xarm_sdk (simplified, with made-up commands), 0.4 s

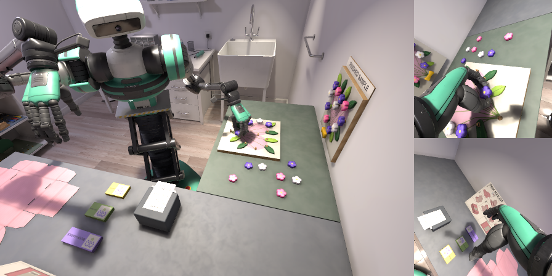R 487 -96 390, 0 0 -100, 100 0 0, 96, tips 15 -12 123, 21 106 124, 4 106 125, -13 107 122, -28 104 102. L 251 455 60, 0 -1 -100, -94 -34 1, 28, tips 15 -25 125, 24 -68 125, 6 -69 125, -10 -43 56, -22 -42 51. Base. Camera 961 198 667, -75 10 -65, 19 98 -7
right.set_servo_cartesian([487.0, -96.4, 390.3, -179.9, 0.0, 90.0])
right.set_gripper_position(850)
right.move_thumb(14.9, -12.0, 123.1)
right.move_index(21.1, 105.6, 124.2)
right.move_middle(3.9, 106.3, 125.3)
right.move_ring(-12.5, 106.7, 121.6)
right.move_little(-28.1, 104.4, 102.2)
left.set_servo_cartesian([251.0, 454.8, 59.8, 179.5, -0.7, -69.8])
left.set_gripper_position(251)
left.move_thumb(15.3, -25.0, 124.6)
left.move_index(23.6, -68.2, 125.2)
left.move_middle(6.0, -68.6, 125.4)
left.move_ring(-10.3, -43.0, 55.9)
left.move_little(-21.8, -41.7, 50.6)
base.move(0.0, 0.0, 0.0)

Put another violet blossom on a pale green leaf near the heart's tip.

right.set_servo_cartesian([487.3, -96.6, 390.1, -179.9, 0.0, 90.0])
left.set_servo_cartesian([251.1, 454.8, 58.5, 179.6, -0.8, -69.9])
left.set_gripper_position(119)
left.move_thumb(15.3, -34.3, 122.3)
left.move_index(22.8, -64.1, 124.1)
left.move_middle(5.9, -62.6, 123.4)
left.move_ring(-10.7, -42.7, 55.6)
left.move_little(-21.1, -40.9, 51.2)
